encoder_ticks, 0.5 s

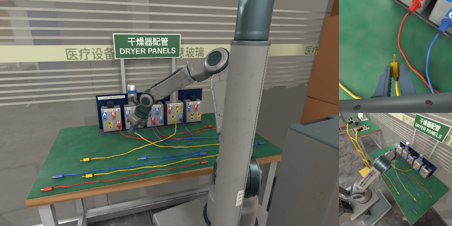R joints 29 42 56 104 -50 27 16, 640 162 73, 41 29 -86, 58 -82 -1, 14. Torso joints 434. Camera -305 373 535, 85 -38 -36, -41 -91 1
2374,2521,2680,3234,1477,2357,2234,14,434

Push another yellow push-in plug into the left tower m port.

2229,2442,2499,3165,1463,2407,2578,0,434
